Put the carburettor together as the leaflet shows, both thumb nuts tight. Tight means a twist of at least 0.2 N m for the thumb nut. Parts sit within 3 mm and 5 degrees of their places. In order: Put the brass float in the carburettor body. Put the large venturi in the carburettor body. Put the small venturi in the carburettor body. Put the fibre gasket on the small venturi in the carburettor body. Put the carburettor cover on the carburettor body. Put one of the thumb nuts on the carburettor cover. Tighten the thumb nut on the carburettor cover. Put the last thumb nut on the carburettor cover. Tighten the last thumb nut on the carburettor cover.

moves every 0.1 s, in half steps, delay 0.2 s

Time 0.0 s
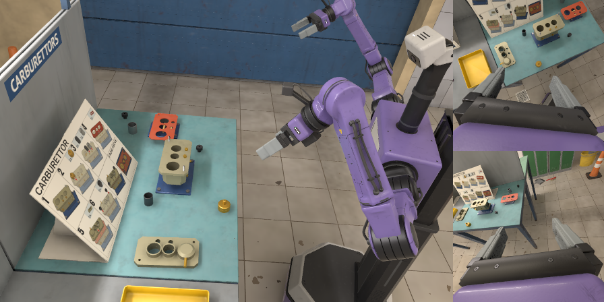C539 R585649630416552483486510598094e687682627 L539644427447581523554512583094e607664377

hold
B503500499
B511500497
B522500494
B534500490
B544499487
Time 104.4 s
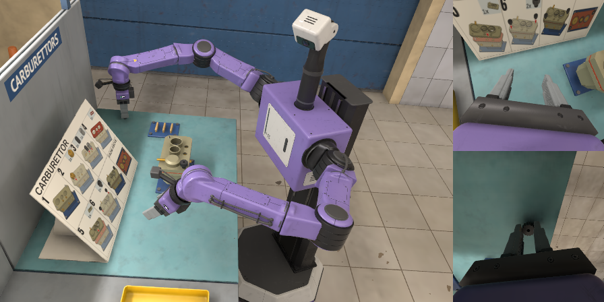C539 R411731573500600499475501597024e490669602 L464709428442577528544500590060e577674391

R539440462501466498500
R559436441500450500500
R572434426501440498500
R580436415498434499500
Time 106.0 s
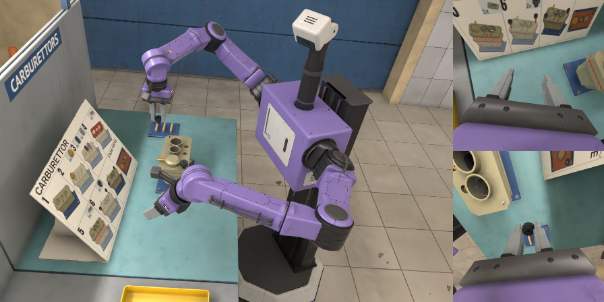C539 R459696517501600501400501497024e497646591 L464709428442577528544500590060e577674391

R535504454498470499500
R517506476498484499500
hold
hold
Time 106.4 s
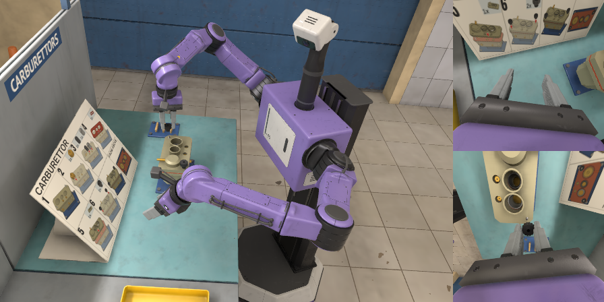C539 R466696508501600501403501476024e496645586 L464709428442577528544500590060e577674391

hold
R500500500
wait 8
R502512501
R502522504
R502528504
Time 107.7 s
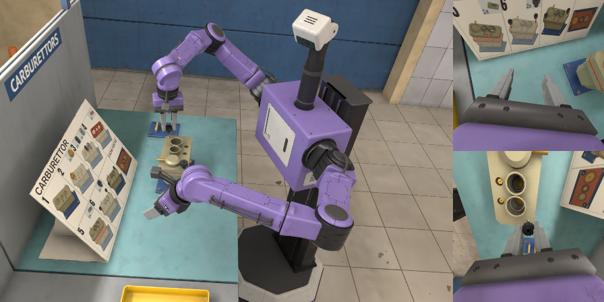C539 R466696507501600500403501475024e496645585 L464709428442577528544500590060e577674391

R500524503
R500520503
R502518501500506500500
R500512500500542500500
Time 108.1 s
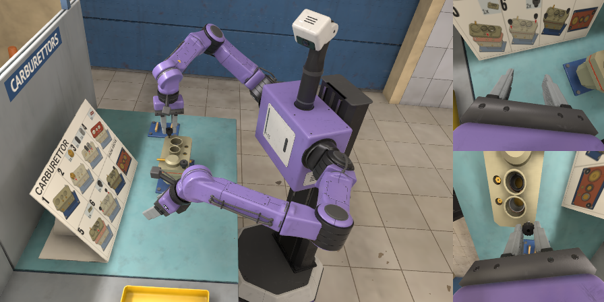C539 R466700508501600500403501475024e495647587 L464709428442577528544500590060e577674391

R502508501500584500500
R502504501500616500500
R502504501500628500500
R502504501501630498500
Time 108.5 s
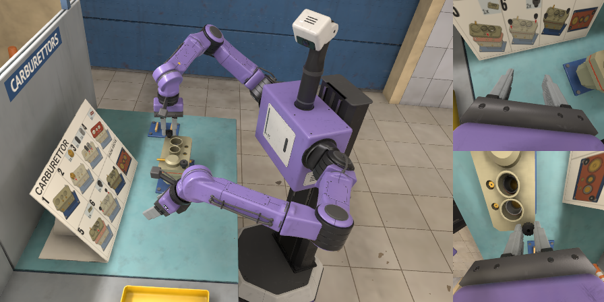C539 R466701508500600500400500504024e495647587 L465709428442577528544500590060e577674391

R502504501501632498500
R502504501501632498500
R500504503501632498500
R500504503501630498500
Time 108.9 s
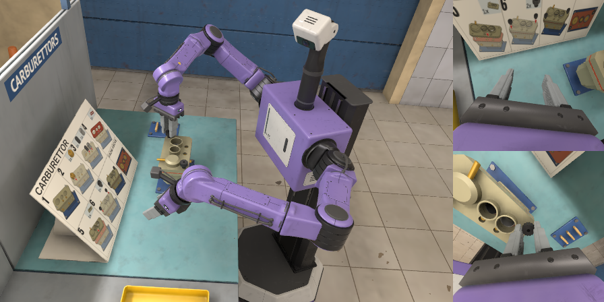C539 R466702508500600499431501573024e495647587 L465709428442577528544500590060e577674391

R500504503501630498500
R500504503501630498500
R500504503501630498500
R500504503501632498500
